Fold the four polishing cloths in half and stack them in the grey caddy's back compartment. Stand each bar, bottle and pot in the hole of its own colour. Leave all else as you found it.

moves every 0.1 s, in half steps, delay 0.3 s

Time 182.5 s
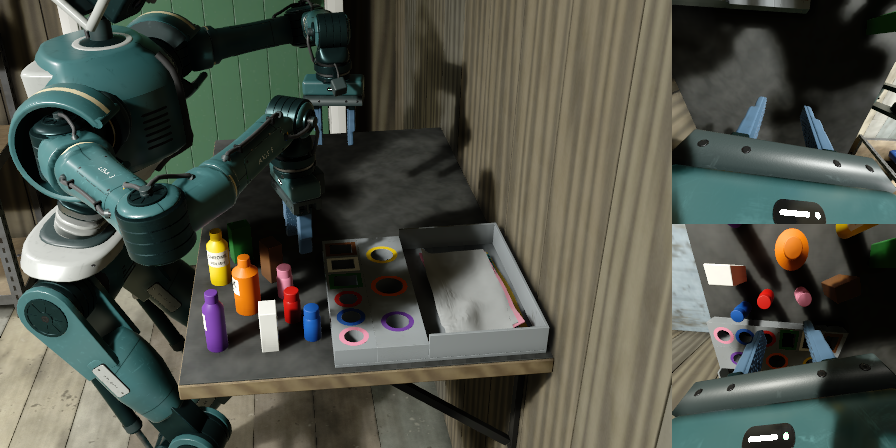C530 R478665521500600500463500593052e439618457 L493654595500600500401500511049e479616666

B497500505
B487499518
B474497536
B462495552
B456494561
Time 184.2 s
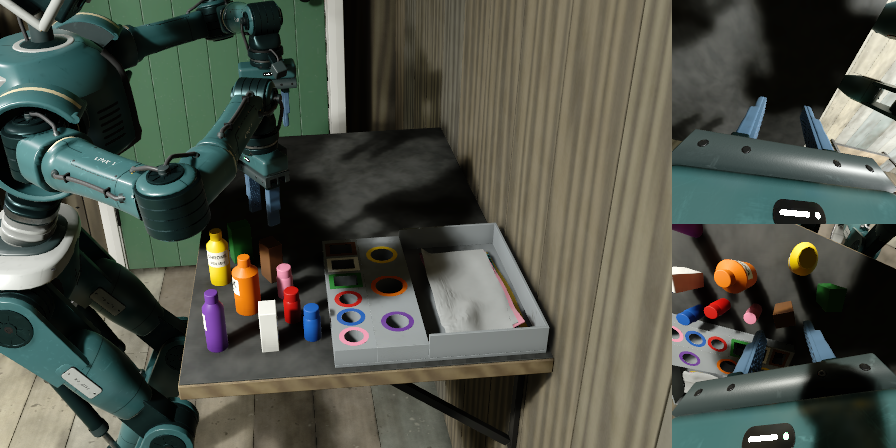C530 R463665544500600500443500582052e442618472 L460654618500600500401500486049e429616684

R505520503
R505528503500504500500
R505536503
R505540503500504500500
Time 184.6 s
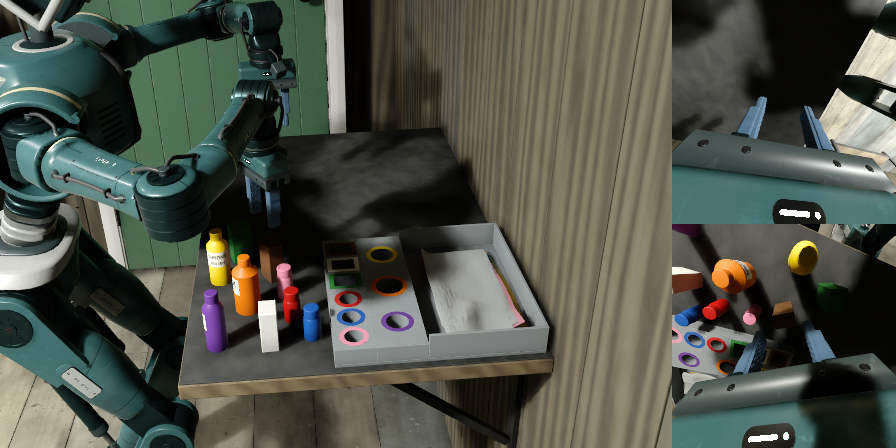C530 R463667544500600500443500582052e442618472 L460654618500600500401500486049e429616684

R503542503
R502542501
R502540499
R500540500
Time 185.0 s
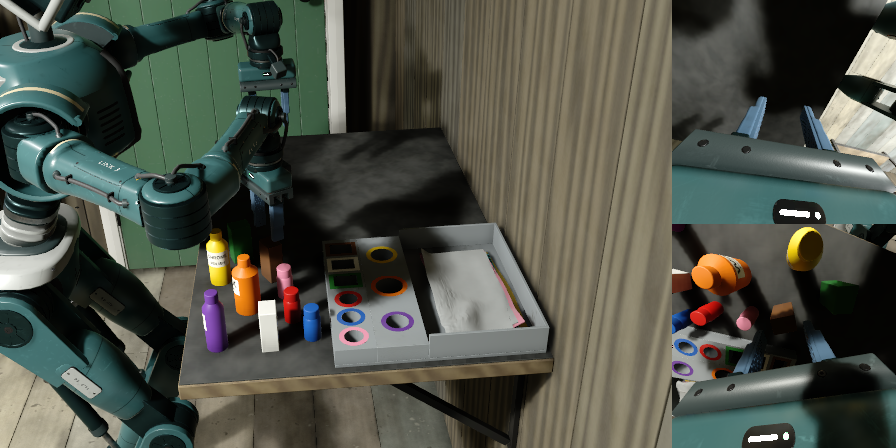C530 R464675544499600500445500584052e442622472 L460654618500600500401500486049e429616684

R500534500
R500528500
R500518500
R500512500
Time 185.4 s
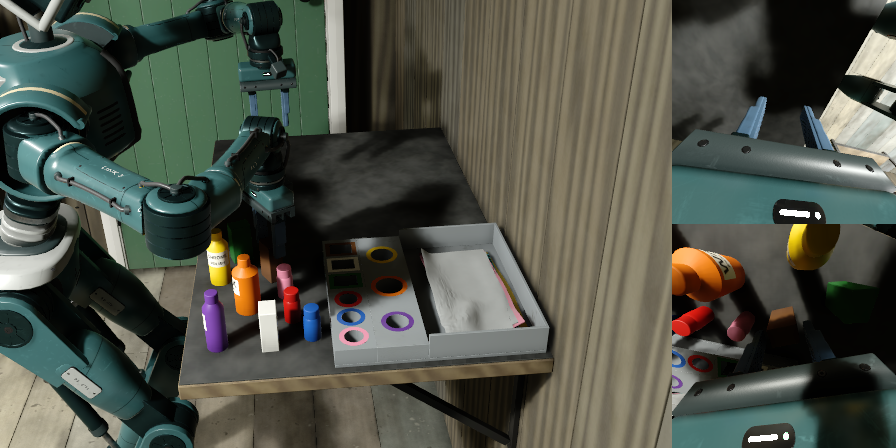C530 R464683545499600500445500584052e442626473 L460654618500600500401500486049e429616684

R500506500
hold
hold
hold
